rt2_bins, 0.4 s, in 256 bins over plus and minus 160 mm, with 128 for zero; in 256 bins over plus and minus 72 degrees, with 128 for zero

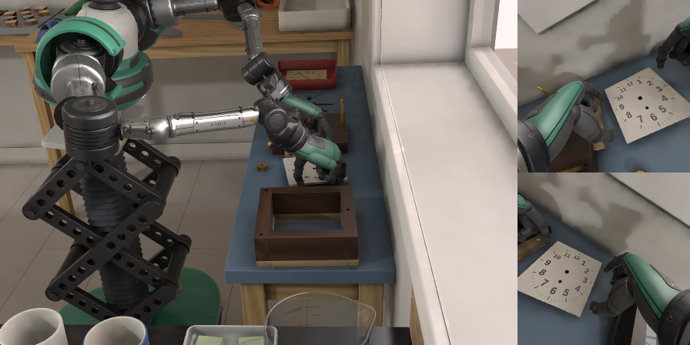R 559 -296 889, -3 24 -97, 99 15 0, 47, tips 15 5 123, 15 89 124, 6 44 74, -10 40 66, -22 39 59. L 534 -137 886, 3 -24 -97, -99 -14 0, 47, tips 14 -5 124, 15 -89 124, 6 -44 74, -10 -40 66, -21 -40 59. Base. Camera 562 -1502 1552, -10 88 -47, 99 8 -7

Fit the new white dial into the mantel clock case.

0 127 130 116 128 128 128 130 128 128 128 128 128 128 128 128 128 128 128 128 128 128 128 128 126 116 128 128 128 130 128 128 128 128 128 128 128 128 128 128 128 128 128 128 128 128 128 128
